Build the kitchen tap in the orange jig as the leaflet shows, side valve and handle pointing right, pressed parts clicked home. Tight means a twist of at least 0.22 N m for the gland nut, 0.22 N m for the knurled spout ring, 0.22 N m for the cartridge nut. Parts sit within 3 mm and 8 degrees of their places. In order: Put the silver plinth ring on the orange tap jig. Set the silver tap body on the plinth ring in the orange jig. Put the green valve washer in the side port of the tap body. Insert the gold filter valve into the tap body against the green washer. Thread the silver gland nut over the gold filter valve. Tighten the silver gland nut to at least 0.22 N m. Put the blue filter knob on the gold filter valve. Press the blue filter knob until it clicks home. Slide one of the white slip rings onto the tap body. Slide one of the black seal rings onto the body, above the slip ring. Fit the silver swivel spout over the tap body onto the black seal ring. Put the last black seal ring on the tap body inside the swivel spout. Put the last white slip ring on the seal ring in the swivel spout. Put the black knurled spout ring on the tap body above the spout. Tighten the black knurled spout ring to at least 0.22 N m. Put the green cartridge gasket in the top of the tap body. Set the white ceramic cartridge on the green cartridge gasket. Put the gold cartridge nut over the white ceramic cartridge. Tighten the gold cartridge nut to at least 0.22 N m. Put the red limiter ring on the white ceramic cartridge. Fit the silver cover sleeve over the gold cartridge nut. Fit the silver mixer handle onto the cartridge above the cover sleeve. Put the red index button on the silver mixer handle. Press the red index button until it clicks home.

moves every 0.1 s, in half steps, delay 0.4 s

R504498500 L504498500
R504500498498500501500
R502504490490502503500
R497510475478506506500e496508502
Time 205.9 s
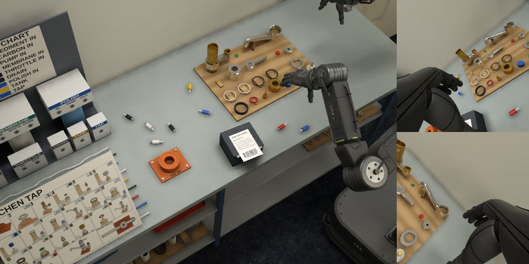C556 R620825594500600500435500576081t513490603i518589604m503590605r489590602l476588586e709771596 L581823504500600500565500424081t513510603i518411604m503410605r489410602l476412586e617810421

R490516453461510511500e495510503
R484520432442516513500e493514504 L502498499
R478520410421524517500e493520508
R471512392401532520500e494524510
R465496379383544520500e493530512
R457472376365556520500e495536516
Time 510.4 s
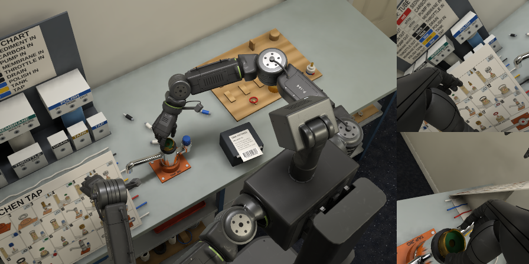C556 R475857477500600500447500415028t513511604i512567605m505536562r491535554l482534548e558801510 L434823410500600500565500424081t513510603i518411604m503410605r489410602l476412586e470810327

hold
hold
hold
Ri500502500m500500501l501500501
Rt500495501i502507501m499501510
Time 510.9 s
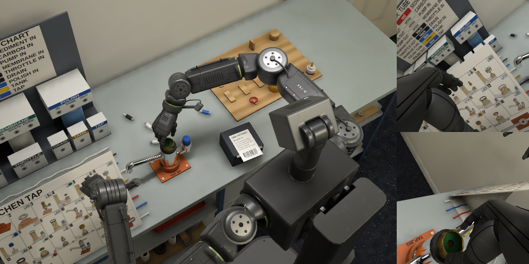C556 R475855477500600500447500415028t513511604i512567605m505536562r491534555l482534549e558801510 L434823410500600500565500424081t513510603i518411604m503410605r489410602l476412586e470810327

Rt500487501i504514501m499510528
Rt500482499i505516499m499535539l500499500
Rt500484498i505514498m501547531
Ri504509498m501538515
Rm501523502
hold
Rm500505499
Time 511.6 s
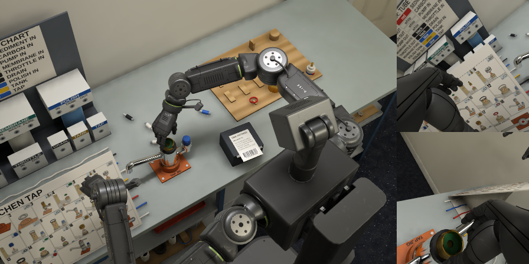C556 R475855477500600500447500415060t513497605i517582606m504556599r491534555l482533550e558801510 L434823410500600500565500424081t513510603i518411604m503410605r489410602l476412586e470810327

R505492503t500505501i500495501m500495499
R511480510500502500500t500510501i500489501m500489500
R525472526500506500500t500513501i500488501m500488500
R545470552500512500500t500512500i500489500m500488500e551476531
R571474580500518500500t500508500i500494500m500493500e580474546
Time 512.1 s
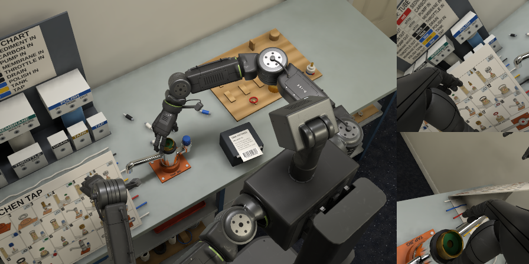C556 R475855477500600500447500415081t513490603i520589604m505589605r491534555l482533550e558800510 L434823410500600500565500424081t513510603i518411604m503410605r489410602l476412586e470810327

R594482605500522500500m500497500e607478555
R611492620500528500500t500503500m500498500e626486556
R623498629500530500500t500503500i500496500m500496500e638494551
R629504630500534500500e643500542
R633508627498534499500i500500499m500499500e646504530
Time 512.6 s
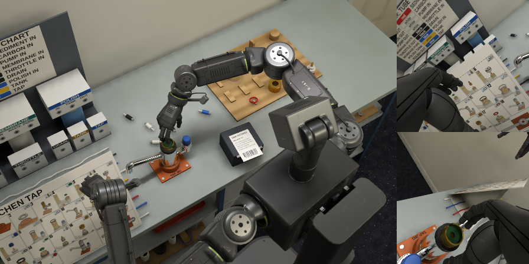C556 R482851486500600500441500419054t513506605i520573606m505572605r491534555l482533550e569796517 L434823410500600500565500424081t513510603i518411604m503410605r489410602l476412586e470810327

R636512624499536497500t500507500i500498500m500497500r500500499l500500499e643508520
R637516623499538497500t500502500i500499500m500499500r501500500l501500500e639510509
R640518622501538498500t500499500r500500501e638516499
R641520620501540498500m500501500r500500501l500500501e633520490
R644522617501540498500e626520482
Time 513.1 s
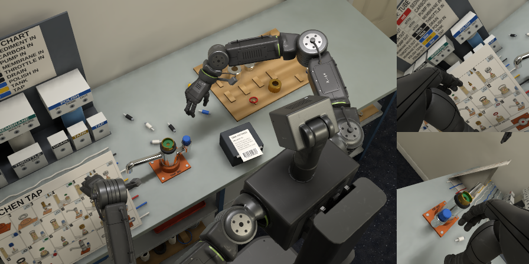C556 R505851511499600500425499434048t513510605i520570605m505569605r491534555l482533550e597796525 L434823410500600500565500424081t513510603i518411604m503410605r489410602l476412586e470810326

R645524615501540498500e618522476
R647524612501540498500e610524471
R648526610501540498500e597526469
R650528607499540497500e587524466
R651528605498540499500e576524467
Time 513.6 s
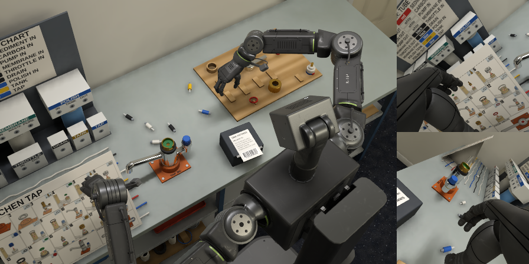C556 R532854534499600500410499455046t513510605i520569605m505568605r492534556l482533550e624799523 L434823410500600500565500424081t513510603i518411604m503410605r489410602l476412586e470810327

R652530603500540500500e567522467
R653530599501538498500e559522469
R656534599501538498500e546518472
R656534594501536498500
R658538591501534498500
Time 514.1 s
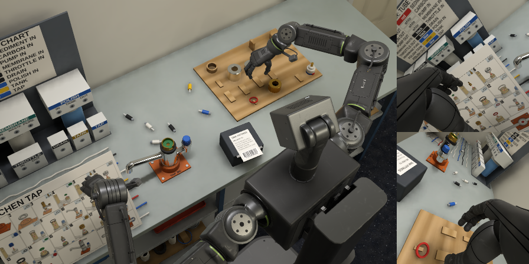C556 R560859555499600499402499481046t513510605i520569605m505568605r492534556l482533550e641804517 L434823410500600500565500424081t513510603i518411604m503410605r489410602l476412586e470810327

R655542587501532498500
R647544578501530498500
R629546564501526498500
R601544548504520497500
R568542530
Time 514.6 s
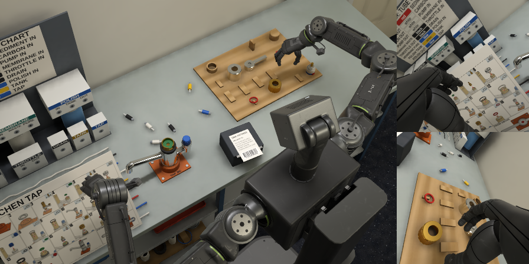C556 R590866574499600499400499505046t513510605i520569605m505568605r492534556l482533550e648808513 L434823410500600500565500424081t513510603i518411604m503410605r489410602l476412586e470809327

R538534517504508497500
R519522507501504498500
hold
hold
hold
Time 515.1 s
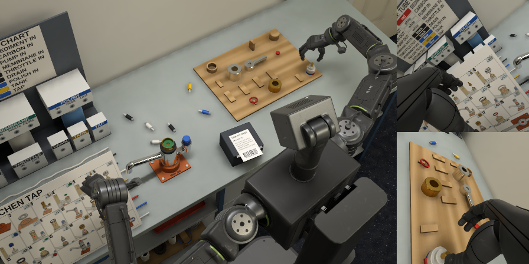C556 R611875585499600500402499520046t513510605i520569605m505568605r492534556l482533550e646811514 L434823410500600500565500424081t513510603i518411604m503410605r489410602l476412586e470809327

hold
hold
hold
R499498497
R497498496
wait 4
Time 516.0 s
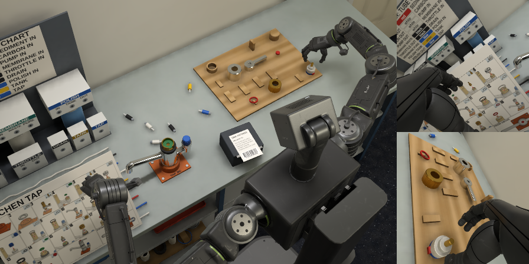C556 R613877586500600500402500521046t513510605i520569605m505568605r492534556l482533550e646811514 L434823410500600500565500424081t513510603i518411604m503410605r489410602l476412586e470809327

R502514496
R500530496
R500546496
R499554497
R501552498
R501544498t500503500i500497500m500497500
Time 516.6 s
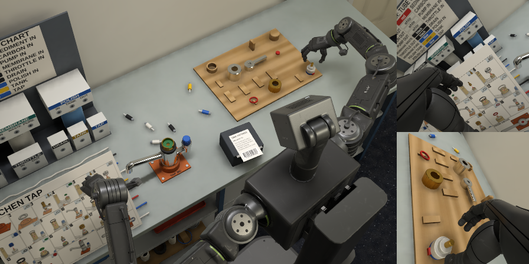C556 R612878586500600500402500521046t513510605i520569605m505568605r492534556l482533550e645812514 L434823410500600500565500424081t513510603i518411604m503410605r489410602l476412586e470809327

R501530498t500505500i500495500m500495500
Ri500495500m500495500
Rt500505500i500495500m500495500
R499502497t500504500i500495500m500495500
Rt500504500i500495500m500495500
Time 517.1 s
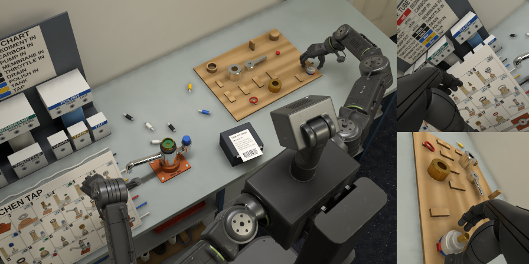C556 R612887585500600500402500521045t513510605i520568605m505568605r492534556l482533550e642815516 L434823410500600500565500424081t513510603i518411604m503410605r489410602l476412586e470809327

Rt500505500i500495500m500495500
Rt499500500i500497500m500500499
Rt500507498i500497499m500497498r500500499
Rt501515497i499495499m500494498r500500497l501500498
Rt502520495i499492498m500491498
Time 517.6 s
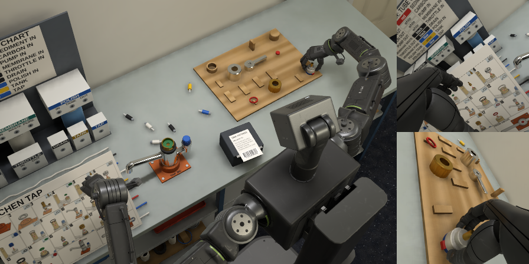C556 R612890585500600500402500521031t513516605i520560606m505560606r492534556l482533550e642817516 L434823410500600500565500424081t513510603i518411604m503410605r489410602l476412586e470809327

R501498498
Ri499490498m500490497r500500498l501500498
Rr500500498
Rr500500498l500500498
R501496498
R497482496r500500498l500500498
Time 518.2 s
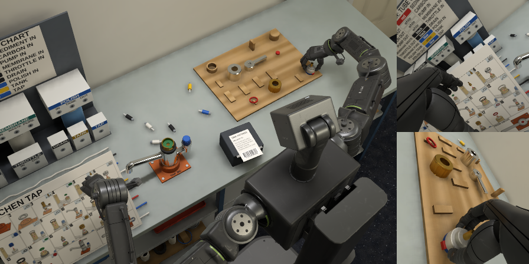C556 R612890585500600500402500521028t513518604i520559605m505559605r492534553l483533548e642817516 L434823410500600500565500424081t513510603i518411604m503410605r489410602l476412586e470809327

R488466492
R464450482
R436438467r500501498l500501499
R400434449
R373434432
R355438419
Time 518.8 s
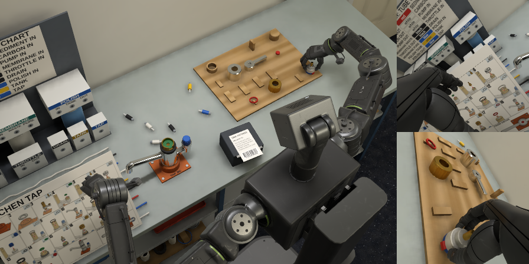C556 R611887585500600500402500521028t513518604i520558606m506559605r492533550l482533545e644814515 L434823410500600500565500424081t513510603i518411604m503410605r489410602l476412586e470809327

R348442410r500501499l500501499
R345446404
R346450402
R346454398499502502500
R348458394
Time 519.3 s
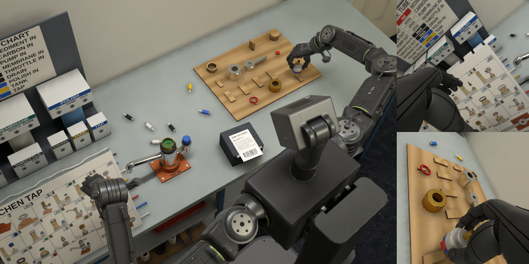C556 R590875574501600500402501521028t513518604i520558606m506559605r492534548l482534544e650810511 L434823410500600500565500424081t513510603i518411604m503410605r489410602l476412586e470809327

R349460391
R352460390e429480538
R353462388e415476542
R355464385e399470543
R358466382
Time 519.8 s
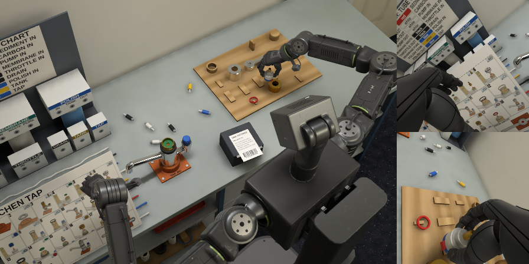C556 R560867555501600500402501522028t513518604i520558606m506559605r492535547l482535543e644808515 L434823410500600500565500424081t513510603i518411604m503410605r489410602l476412586e470809327

R359468380
R360468378
R362470375501502503500e355476520
R366470372e345476508
R368472371e344474496
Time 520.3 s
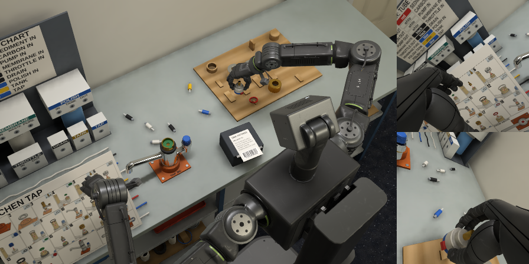C556 R531860533501600500402501522028t513518604i520558606m506559605r492535547l482535543e625803523 L434823410500600500565500424081t513510603i518411604m503410605r489410602l476412586e470810327

R370472368
R373472367t503519495r499501500
R377476367
R384480371e350488445
R400486383e370490442
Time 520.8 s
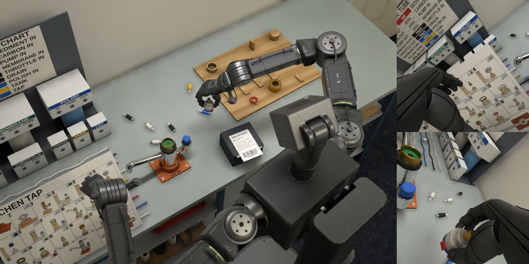C556 R504854509501600500403501523028t513518604i520558606m506559605r492535547l482535543e595798525 L434823410500600500565500424081t513510603i518411604m503410605r489410602l476412586e470810327

R421492401e397496447
R446500430e425500457
R469508455
R485508477
Rt500513497i499493498m499494498
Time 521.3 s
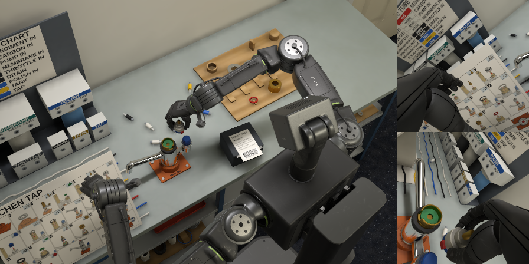C556 R481851484501600500403501523028t514518605i520559606m506559605r491536547l482535543e567796515 L434823410500600500565500424081t513510603i518411604m503410605r489410602l476412586e470810327

hold
hold
hold
hold
hold
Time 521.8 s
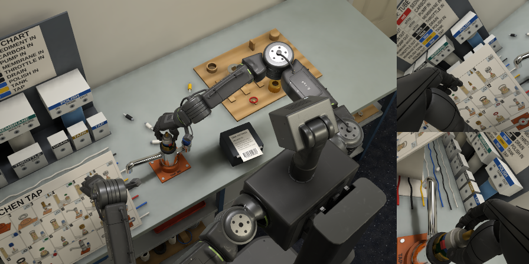C556 R475852477500600500403500523028t514518605i520559605m505559605r491536547l482535543e561796512 L434823410500600500565500424081t513510603i518411604m503410605r489410602l476412586e470810327

R505498503
hold
hold
hold
hold
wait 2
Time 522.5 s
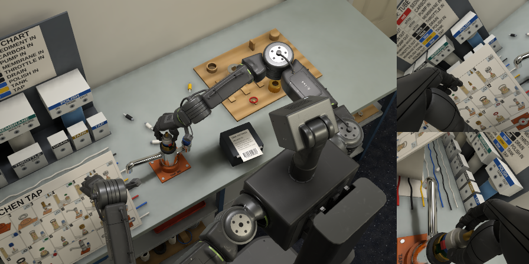C556 R475852477500600500403500523028t514518604i520559605m505559605r491536547l482535543e561797512 L434823410500600500565500424081t513510603i518411604m503410605r489410602l476412586e470810327

hold
R504502500
R504506500
R504510500
R504512502
R504514502
R504514502
R503514499t499513497
R503514499
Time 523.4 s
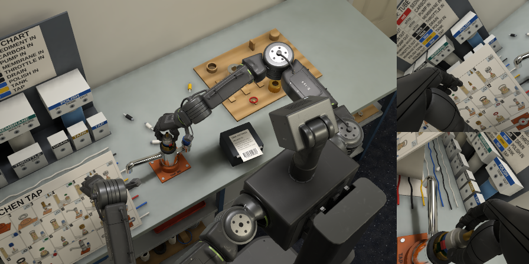C556 R475853477500600500403500523028t514518604i520559605m505559605r491536547l482535543e562797512 L434823410500600500565500424081t513510603i518411604m503410605r489410602l476412586e470810327

hold
hold
hold
hold
Rt501510498i499495499m500495499
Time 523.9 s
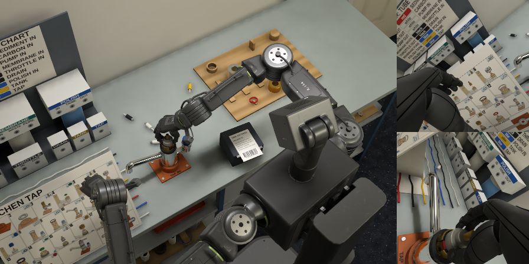C556 R475856477500600500403500523028t512518604i520558605m505559605r491536547l482535543e561799512 L434823410500600500565500424081t513510603i518411604m503410605r489410602l476412586e470810327

Rt500503500i500498500m500498500
Rt500499500i500501500m500501500
Rt500499500i500501500m500501500
Rt500499500i500502500m500502500
Rt500498500i500502500m500503500
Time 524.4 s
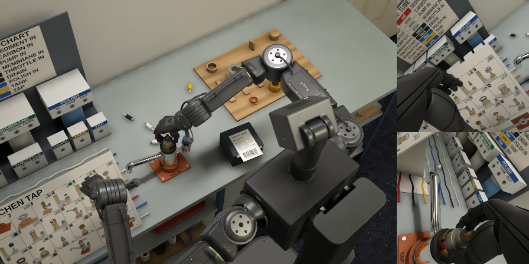C556 R475856477500600500403500523029t512517604i520559605m505559606r491536547l482535543e561799512 L434823410500600500565500424081t513510603i518411604m503410605r489410602l476412586e470810327

Rt500495500i500506500m500506500r500499501l500500501
Rt500494500i500507500m500506500r500499504l500499503
Rt500496500r500499503
Rr500499505l501499504
Rl500500503
Rr500499504
Rr500500502l500500501
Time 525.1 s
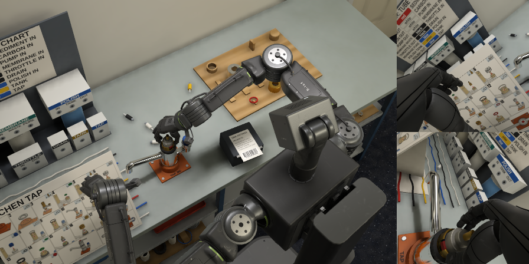C556 R475856477500600500403500523043t512511605i520566606m505567606r491535550l481534545e561799512 L434823410500600500565500424081t513510603i518411604m503410605r489410602l476412586e470810327

Rt501501500r500500502l501500501
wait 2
R503482499l500499501
R503464499
R504446500
R506436501t500498500i500503500m501503500
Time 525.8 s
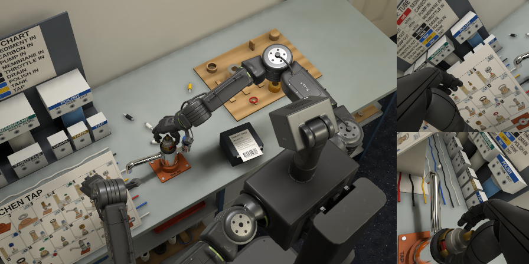C556 R475856477500600500403500523045t513510605i520568605m505568606r491534556l482534549e561799512 L434823410500600500565500424081t513510603i518411604m503410605r489410602l476412586e470810327

R513434509t500492500i500508500m501508500
R527440521500498500500e530464511
R554456544500494500500
R581474569500490500500
R608494592498486499500
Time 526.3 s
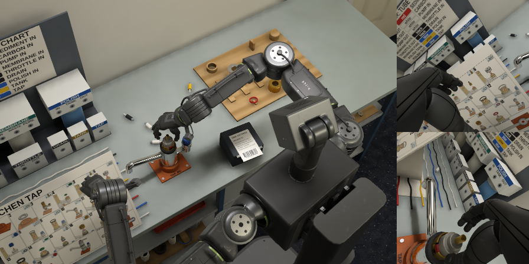C556 R475849477500600500403500523047t513510605i520569606m505569606r491534556l482533550e563795513 L434823410500600500565500424081t513510603i518411604m503410605r489410602l476412586e470810327

R625508607498484499500e650518557
R635522613498480499500e662528548
R640530617501480498500e671530534
R640536617501478498500e668536519
R640538617501478498500e662542505
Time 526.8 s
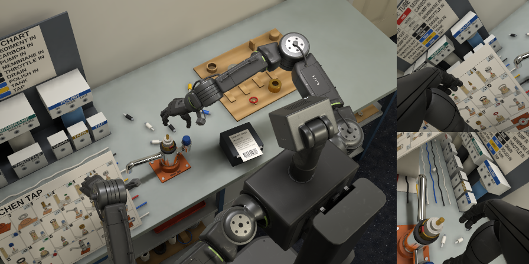C556 R488842488499600500402499518060t513503605i520576605m506575606r491534556l482533550e581793521 L434823410500600500565500424081t513510603i518411604m503410605r489410602l476412586e470810327

R640542617498478499500e653542491
R640546617498478499500e645542480
R640548617500478500500e632536471
R638550616500478500500
R638554616501478498500
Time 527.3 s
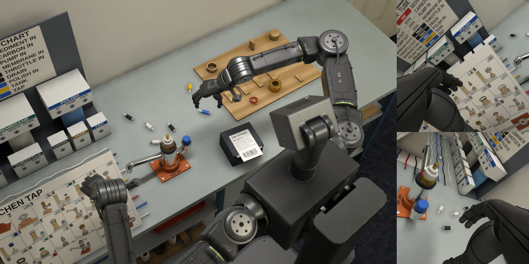C556 R514848511500600500400500504060t513503605i520576605m506575606r491534556l482533550e614800525 L434823410500600500565500424081t513510603i518411604m503410605r489410602l476412586e470809326

R636554615501478498500
R634558614501478498500
R634560612501478498500
R630566610502478501500
R624572604502480501500
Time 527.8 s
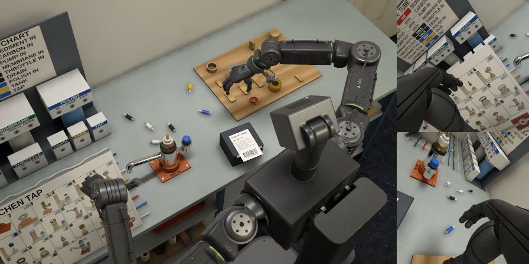C556 R540858534500600500401500489060t513503605i520576605m506575606r491534556l482533550e636807519 L434823410500600500565500424081t513510603i518411604m503410605r489410602l476412586e470810326

R609576590502484501500e494516503
R589574573503486499500e482518509
R560564549
R535554529
R516534513501496498500
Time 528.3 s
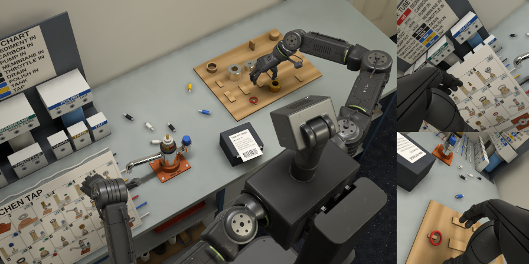C556 R565870556499600499403499475060t513503605i520576605m506575606r491534556l482533550e641812517 L434823410500600500565500424081t513510603i518411604m503410605r489410602l476412586e470810327

R507518504
hold
hold
hold
hold
